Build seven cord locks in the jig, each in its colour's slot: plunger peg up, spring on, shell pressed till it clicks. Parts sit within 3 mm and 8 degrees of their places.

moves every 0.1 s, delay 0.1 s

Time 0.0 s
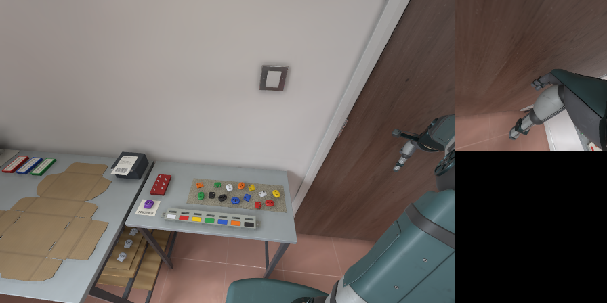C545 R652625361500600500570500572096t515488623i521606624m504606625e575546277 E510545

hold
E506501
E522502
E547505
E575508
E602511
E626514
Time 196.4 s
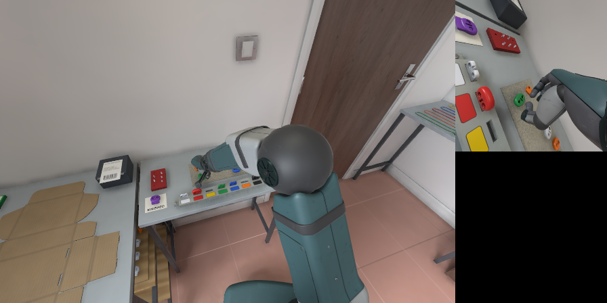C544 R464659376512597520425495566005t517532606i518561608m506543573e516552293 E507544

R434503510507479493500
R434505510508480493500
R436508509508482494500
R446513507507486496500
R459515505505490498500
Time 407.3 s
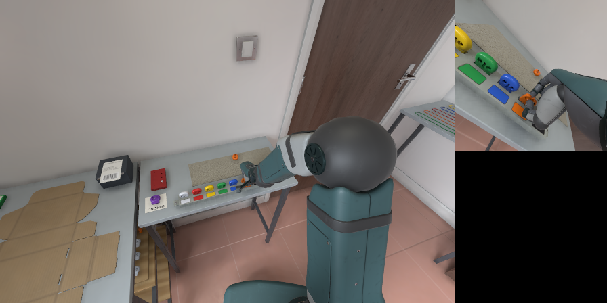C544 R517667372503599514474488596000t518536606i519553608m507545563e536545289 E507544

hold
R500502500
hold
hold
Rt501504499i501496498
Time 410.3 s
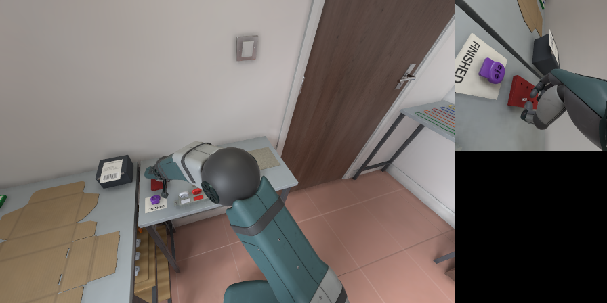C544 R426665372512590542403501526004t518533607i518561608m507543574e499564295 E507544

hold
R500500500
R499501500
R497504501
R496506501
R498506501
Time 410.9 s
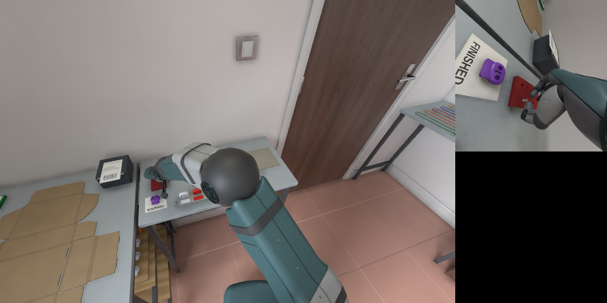C544 R425666372511590542403500526004t518533607i518561608m507543574e498565296 E507544

R500505500
hold
hold
hold
Rt500504500i501494500
hold
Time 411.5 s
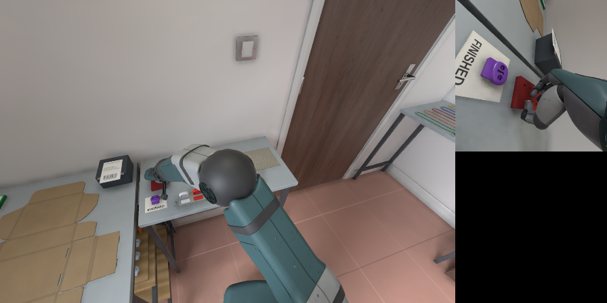C544 R425668372511590542403500525004t518533607i518561608m507543574e497566296 E507544

hold
Rt500502499i501494499
hold
Rt500497499i500499499
Rt500500499i500498499m500500499
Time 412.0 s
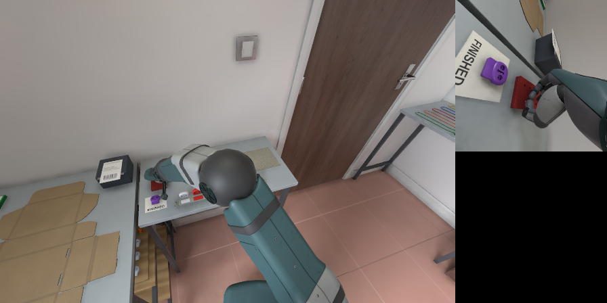C544 R425668372511590542403500525000t518537606i519553608m507543574e498566296 E507544

Rt500502499i500498499m500500497
R500498500
R500494500i500498499m500500497
R506487499i500497499m500500497
R516480499501502500500m500500497
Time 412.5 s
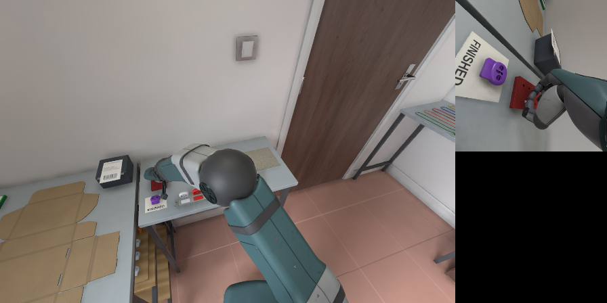C544 R425667372511590542403500525000t518536606i519552608m507543571e498565296 E507544

R532477500501503500500t500503499m500500497
R549480500501505500500i501497498
R560484500501507500500
R565488500502508500500m500501499
R566492500502509500500
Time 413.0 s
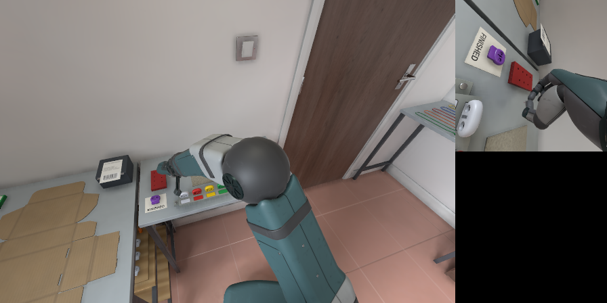C544 R444657372514589543405499532000t518536606i519552608m507543567e510554290 E507544

R567495501502509500500
R568496501502510499500
R568498501501510499500
R568499501501511499500
R569501501502512499500
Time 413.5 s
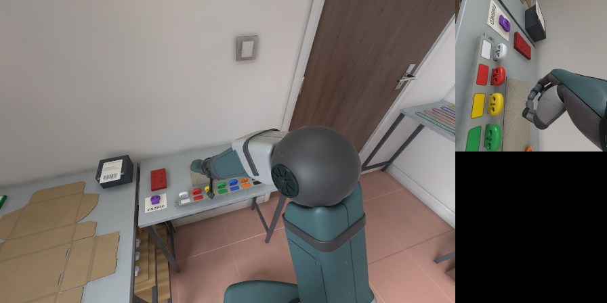C544 R481654371522587543413497549000t518536606i520552608m507544567e527543282 E507544

R568502501502512499500
R565504501502512499500
R555507501501511499500
R538508501501507499500
R522508502501504499500
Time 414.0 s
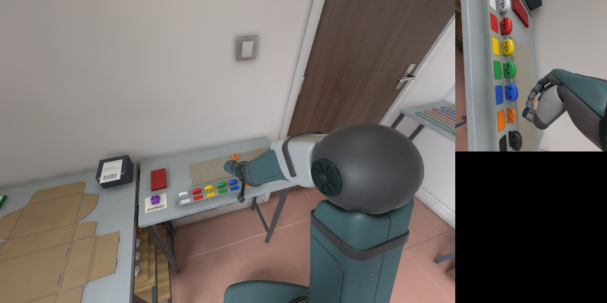C544 R510656371530586541424496564000t518536606i520552608m507544567e535541280 E507544

R511509501
R505506501
R501503501
hold
hold
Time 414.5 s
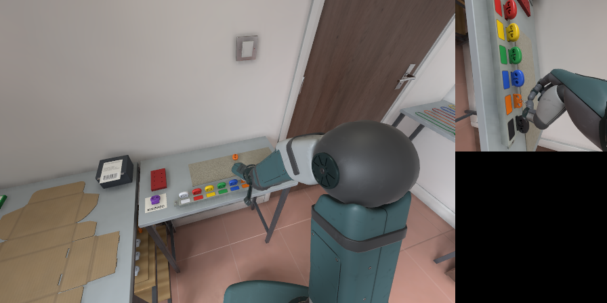C544 R516659371532585541426496567000t518536606i520552608m507544567e536542283 E507544

hold
R500501500
R500502501
R500503502
R500503503
R500503502
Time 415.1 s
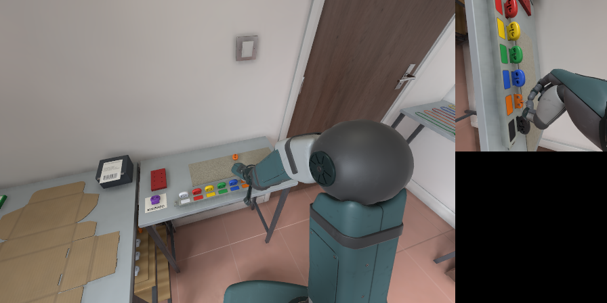C544 R516660372532585541426496567000t518536606i520552608m507544567e535542284 E507544

R500503500
R500504499
R500504499
R500502499
hold
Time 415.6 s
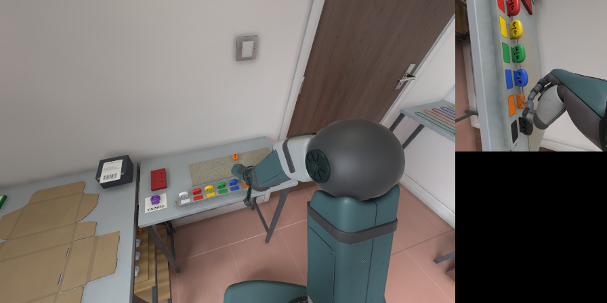C544 R516662372532585541426496567000t518536606i520552608m507544567e535543285 E507544

hold
hold
Rt501502499i500498499
R500500500499501501500t500501500i500499500
Rt500499500i500501500
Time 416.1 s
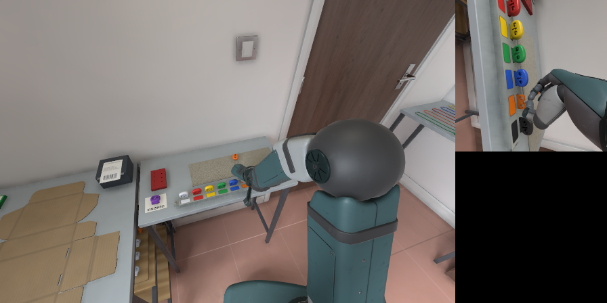C544 R516662372532586540426496567000t518536606i519552608m507544567e535543285 E507544

R500499500500500500500t500496500i500503500
R500496500t500494500i500506500
R500493502499500500500t499484500i498518500m500499503
R497491515494506505500t498483502i497522500m500499505
R494491530489514511500t497488500i497518499m499500506
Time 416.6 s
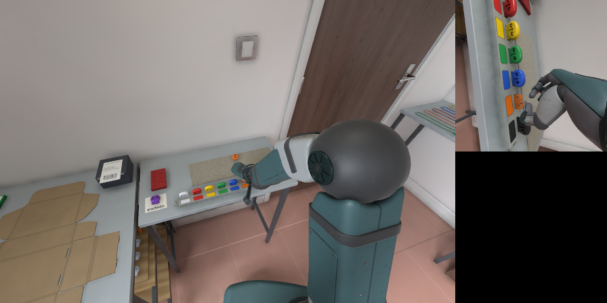C544 R515660373532587538427497568012t517526607i519564608m507544568e535543284 E507544

R490495546485524519500t498494500
R488500555483532524500m500500503
R488506558485537527500t501499500
R489512555489538527500m500500501
R491519544494531523500
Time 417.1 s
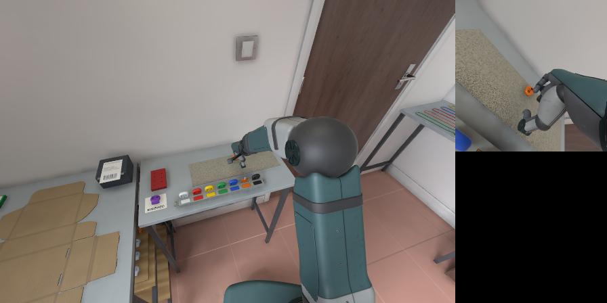C544 R508661399500600500479500598028t516517607i516577607m506543574e533555303 E507544

R493524531498523517500
R497517516500512509500
R500507505501504503500
hold
hold
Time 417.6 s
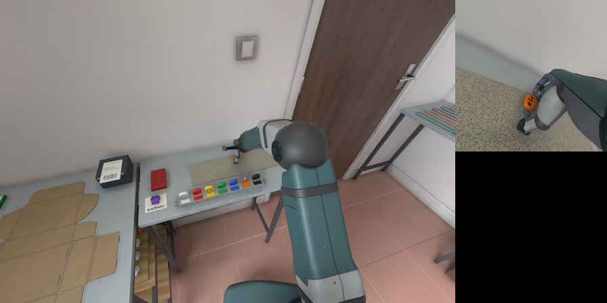C544 R505668408484599499501501600028t516517607i516577607m506544574e531562311 E507544

R502503505
R505507509500501500500
R504511507
R502512503
R500507500
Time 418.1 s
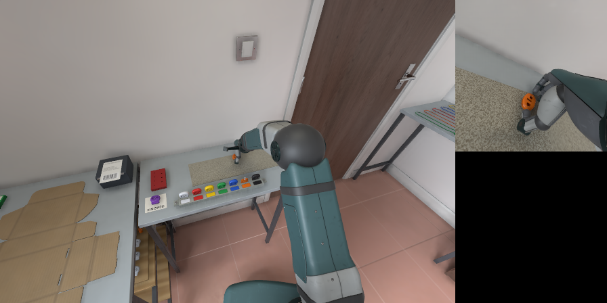C544 R507671410484599500502501600028t516517607i516577607m506544574e532565313 E507544

R500503500
hold
hold
Rt501506499i501495500
hold
Ri500495500
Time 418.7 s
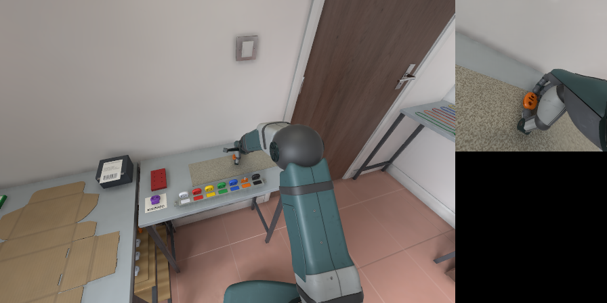C544 R507672410484599500501500600025t516519607i517575607m506544574e531566314 E507544

Ri500495500
Rt499498500i500499500
Rt499500500i500498499m500500497
R500500500501502501500
R500500499502512510500t500503499i500498499m500500497
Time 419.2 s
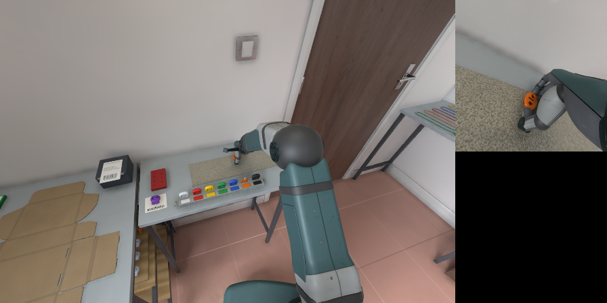C544 R507672410484599500502500600022t516520606i517572607m506544573e532566314 E507544

R501500499503523519500i501497500m500500497
R501500499505526524500m500500497
R501501499508525525500t501502500m500500497
R501501499511523527500i500497499m500500497
R501501499512520526500
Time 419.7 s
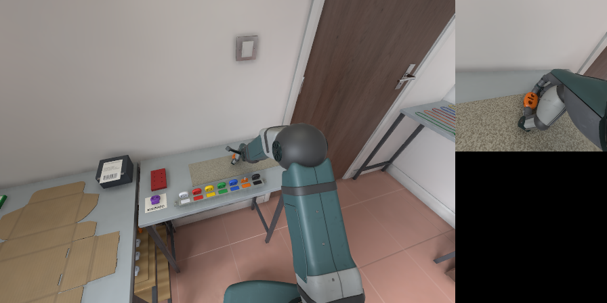C544 R506672411453586522540499591021t517522606i517572608m506544568e532564313 E507544

R501501499508512517500
hold
R500500500
hold
hold
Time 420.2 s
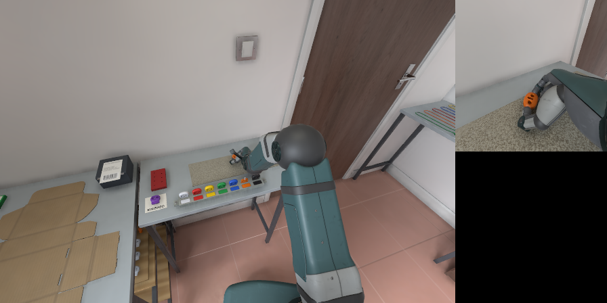C544 R505671411441572537554500584021t517521606i517571607m506544567e532566314 E507544

Rt500501500i500499500
Rt500499500i500501500
Rt499497500i500503500
Rt499495501i500505500
hold
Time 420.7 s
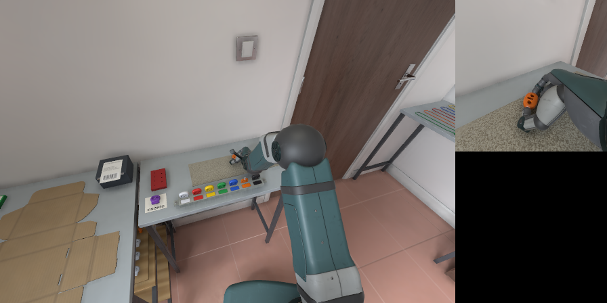C544 R505671411441572537553500585024t517520607i517573608m506544567e532565314 E507544

Rt500498500m500500503
Ri499501500m500500505
Rm500500506
hold
Rm500500503
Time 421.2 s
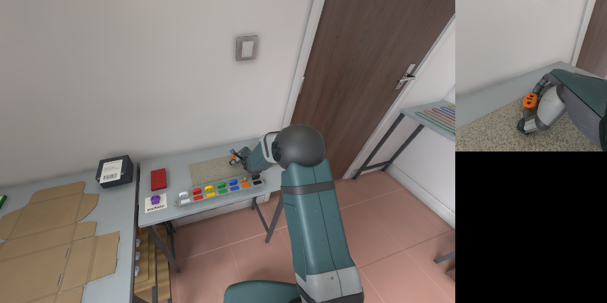C544 R505671411441572537553500585028t517517607i516577608m506544573e532566314 E507544

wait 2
R501500500501501502500
R501501500502502503500
hold
R500500500501501501500
Ri500501500
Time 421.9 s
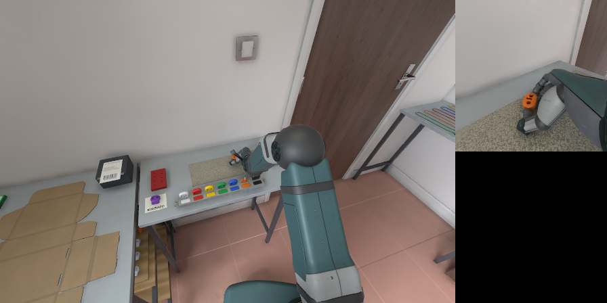C544 R505672411440570539555500584028t517517607i516577607m506544574e532566314 E507544

hold
Rt500505500i500495500
hold
Rt500505499
Ri500495500
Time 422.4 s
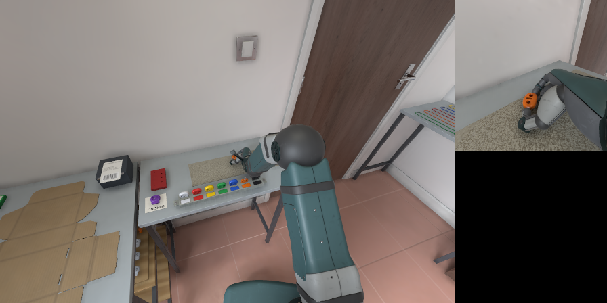C544 R505672411440569540555500583023t516521607i516573608m506544574e532566314 E507544

Rt500498500i500499500
Rt500499500i501497499m500500498
R500499500t500501500i500498499m500500497
R500492501t500503499m500500497
R500486500499498497500t500504499i500497499m500500497
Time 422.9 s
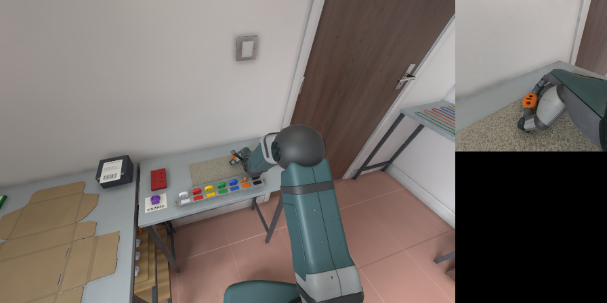C544 R505671411440569540555500583022t516520607i517571607m506544572e532566314 E507544

R501487498493491486500m500500497
R501492495486481474500m500500497
R501496494486473468500m500500497
R501497494490469468500
R501498495494466469500
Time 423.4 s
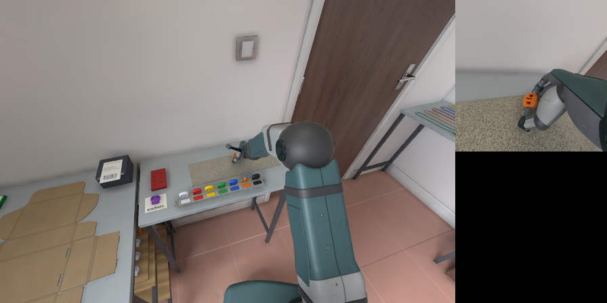C544 R507667409464592512527498596021t516522606i517571607m506544567e533561310 E507544

R501498496498464470500
R500499495503463471500
R500500495507463473500
R500500494510463473500
R500500494514464473500
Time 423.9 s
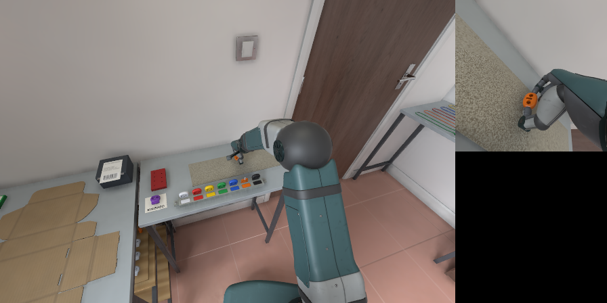C544 R509667406517598511455498589021t516522606i517571607m506544567e531560309 E507544

R501501493519466474500
R501502493522470475500
R501505494520478481500
R501509495515487488500
R500508497508493494500
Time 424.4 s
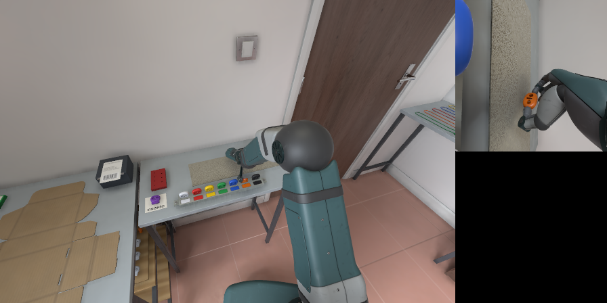C544 R510668404536577552420498560021t516522606i517571607m506544567e530558306 E507544

R500503499503498498500
hold
R501500500500500500500
hold
Rt500501500
Ri500499500
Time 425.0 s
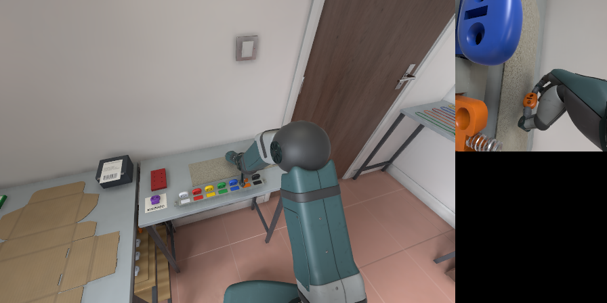C544 R511669404537573557418498557021t516522606i517571607m506544567e530559307 E507544

Rt500499500i500501500
Rt499497500i500503500
Rt499495500i500505499
Rt498494501i499506500m500500503
Rt500497500i499504500m500500505
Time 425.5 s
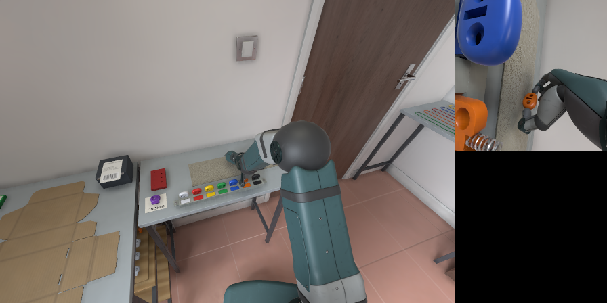C544 R511669404537573557418498557026t516518607i517575607m506544567e530559307 E507544

Rm500500506
R500499500498501501500
R500496501488510509500m500500503
R501493503479520518500
R502493503477527523500
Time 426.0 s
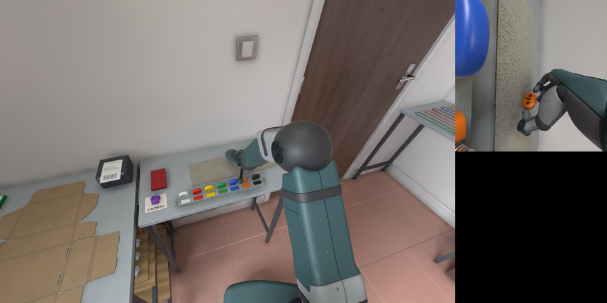C544 R511668404534586539427497568030t516516607i516578607m506543574e531558307 E507544

R501496502479531524500
R501498501483533525500
R501499501487535525500
R502499500491536526500
R502499500495534524500
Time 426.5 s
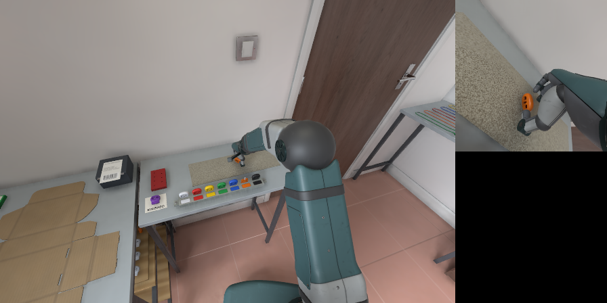C544 R510668403500600501480499598030t516516607i516578607m506543574e533559308 E507544

R501499500498522516500
hold
hold
hold
R501500499501512509500t501505499i501494500
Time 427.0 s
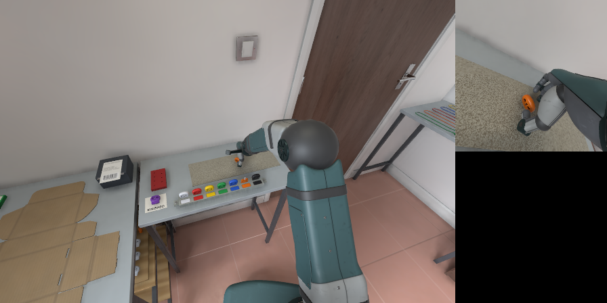C544 R510667403486599500500500600030t516516607i516578607m506543574e533559308 E507544

R502501499502524519500t501512499i501488500
R502502498505527524500t501512500
R502503498508526525500t500501500i500500499
R502505498510524526500t500499499i500501499m500500497
R503505498512521525500t500502500i500497500m500500501
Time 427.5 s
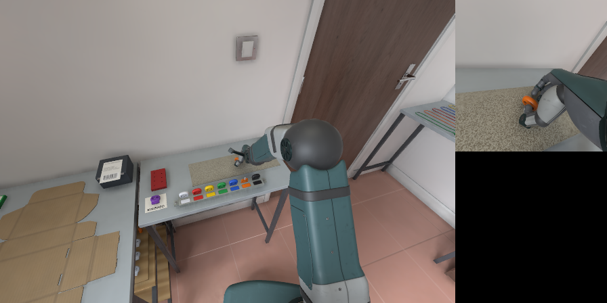C544 R509668403455587520540499592016t517525606i517570607m506543574e534558307 E507544

R502503498508512516500t500496500i501496500m501500500
R501501499503504506500t500500501i500497501m500500502
Rt500501500
R500500500500500500500t501504499i500499499m500500498
Rt501503500i500499500m500501500
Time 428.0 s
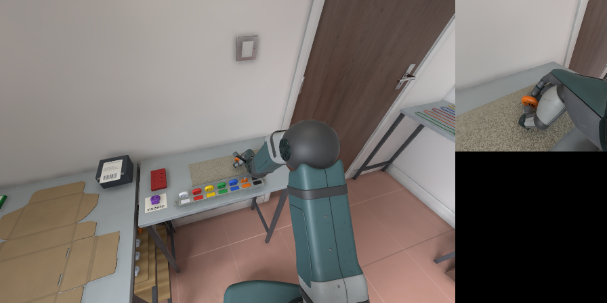C544 R509668403443575535553500585014t517525607i517567608m506543574e534559309 E507544

Rt500501499i500497499m500500499
Rt500503500i500496501m500500501
Rt500504500
Ri500496501
Rt500503500i500495500
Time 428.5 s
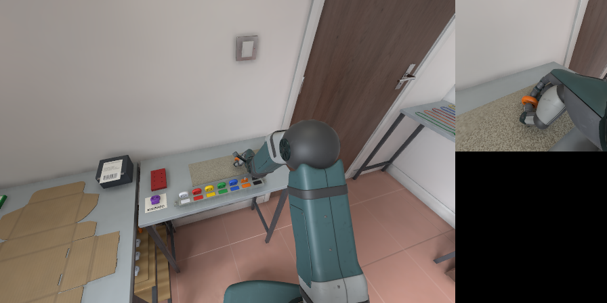C544 R509668403443574535553500585008t517530606i518563608m506543574e534559309 E507544

Rt500503500i501495500
Rt500503500i501495500
Rt500498500i501495500
Rt500499500i500499499
Rt501500499i500499498m500500499
